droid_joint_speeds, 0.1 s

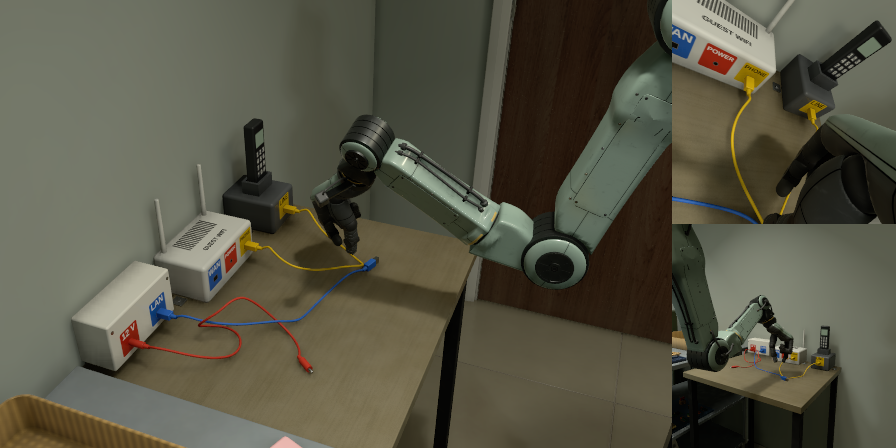R joints -9 11 111 -26 -103 27, 569 -3 862, -20 -8 -98, 84 -53 -13, 10, tips 20 36 149, 21 77 150, 8 53 90, -13 48 80. Torso joints 631. Base. Camera 133 1035 1608, 34 -78 -53, -92 -40 0

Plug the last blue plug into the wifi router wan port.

[-0.13, -0.19, 0.10, -0.35, 0.24, -0.52, 0.91, 0.000, 0.000, 0.000, 0.000, 0.000, 0.000, 0.000, 0.000, 0.000, 0.000, 0.000, 0.000, 0.000, 0.000, 0.000, 0.00]
